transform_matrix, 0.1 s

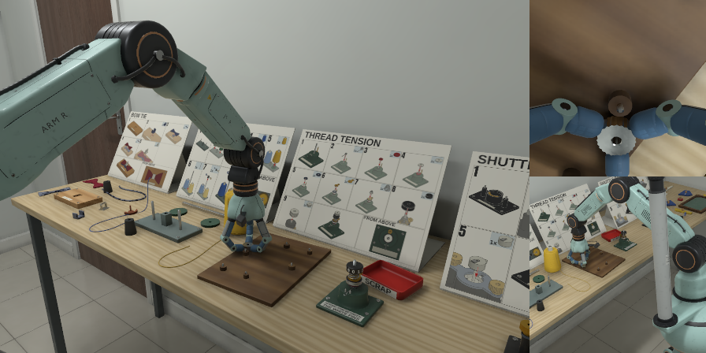R 551 142 11, -1 0 -100, -26 97 0, 23, tips 0 -20 131, 16 9 131, -17 9 131. Camera 20 -565 459, 62 74 -28, 76 -65 -2
matrix: -0.966 -0.259 -0.006 0.551 -0.259 0.966 0.000 0.142 0.005 0.001 -1.000 0.011; gripper: 0.023; thumb: 0.000 -0.020 0.131; index: 0.016 0.009 0.131; middle: -0.017 0.009 0.131

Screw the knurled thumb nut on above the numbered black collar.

matrix: -0.966 -0.259 -0.005 0.551 -0.259 0.966 0.000 0.142 0.005 0.001 -1.000 0.012; gripper: 0.008; thumb: 0.000 -0.017 0.130; index: 0.012 0.006 0.128; middle: -0.011 0.007 0.128
